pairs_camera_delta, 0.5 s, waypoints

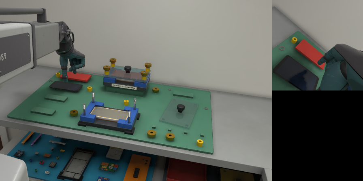R -258 -61 1070, -5 88 47, 22 -45 87, 41, tips 15 6 122, 15 89 122, 6 36 87, -8 31 79, -18 32 70. Base. Camera 536, 5 -88 -47

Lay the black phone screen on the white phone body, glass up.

position x=-25 y=+38 z=+26 rotation rx=+0.2 ry=-0.1 rz=+0.1 grip=-1 thumb thumb_x=+0 thumb_y=+0 thumb_z=+0 index index_x=+0 index_y=+0 index_z=+0 ring ring_x=+0 ring_y=+0 ring_z=-1 little little_x=+0 little_y=+0 little_z=+1 | base forward=+0 left=+0 turn_left=+0.0
